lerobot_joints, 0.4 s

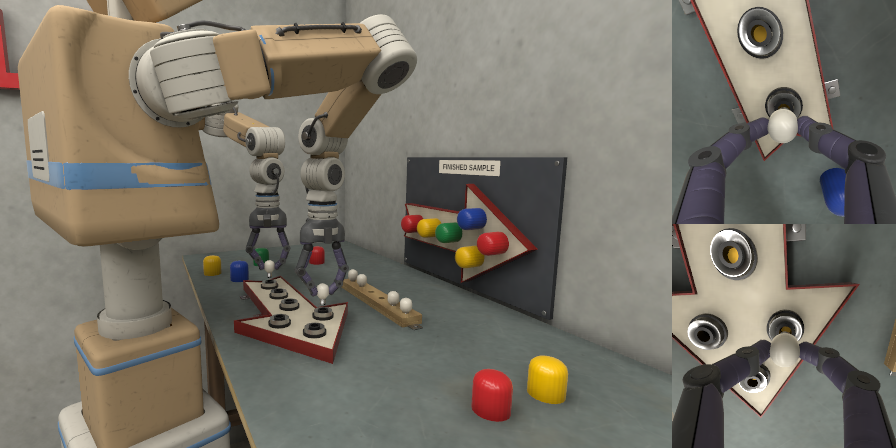R joints 106 16 -130 117 -52 -1 -153, 314 -181 84, -1 0 -100, 93 -38 -1, 20, tips 0 -18 146, 0 19 146. L joints 93 -1 -110 92 -70 2 151, 340 62 83, 0 0 -100, -85 52 0, 20, tips 0 18 145, 0 -19 147. Torso joints 559. Base. Camera -209 -808 351, 66 74 -16, 75 -67 0
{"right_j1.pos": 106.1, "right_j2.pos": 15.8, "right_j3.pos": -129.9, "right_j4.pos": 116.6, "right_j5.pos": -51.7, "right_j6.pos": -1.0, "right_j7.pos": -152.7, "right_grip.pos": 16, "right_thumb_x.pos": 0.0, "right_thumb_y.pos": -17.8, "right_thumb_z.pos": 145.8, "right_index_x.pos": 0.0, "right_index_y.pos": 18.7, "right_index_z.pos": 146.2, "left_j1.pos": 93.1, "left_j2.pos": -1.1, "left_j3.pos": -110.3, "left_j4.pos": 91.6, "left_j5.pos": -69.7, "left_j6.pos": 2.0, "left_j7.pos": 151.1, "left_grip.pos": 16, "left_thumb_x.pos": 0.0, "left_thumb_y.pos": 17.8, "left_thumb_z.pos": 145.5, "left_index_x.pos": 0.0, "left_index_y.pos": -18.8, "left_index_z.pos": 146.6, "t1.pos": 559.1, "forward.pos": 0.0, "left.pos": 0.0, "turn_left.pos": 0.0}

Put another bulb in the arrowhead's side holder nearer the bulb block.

{"right_j1.pos": 103.9, "right_j2.pos": 15.6, "right_j3.pos": -130.7, "right_j4.pos": 115.7, "right_j5.pos": -50.9, "right_j6.pos": -3.3, "right_j7.pos": -153.5, "right_grip.pos": 4, "right_thumb_x.pos": 0.0, "right_thumb_y.pos": -7.7, "right_thumb_z.pos": 142.2, "right_index_x.pos": 0.0, "right_index_y.pos": 3.0, "right_index_z.pos": 140.7, "left_j1.pos": 92.1, "left_j2.pos": -1.1, "left_j3.pos": -111.0, "left_j4.pos": 90.7, "left_j5.pos": -69.1, "left_j6.pos": 1.3, "left_j7.pos": 150.4, "left_grip.pos": 4, "left_thumb_x.pos": 0.0, "left_thumb_y.pos": 7.4, "left_thumb_z.pos": 141.6, "left_index_x.pos": 0.0, "left_index_y.pos": -2.9, "left_index_z.pos": 140.7, "t1.pos": 559.1, "forward.pos": 0.0, "left.pos": 0.0, "turn_left.pos": 0.0}
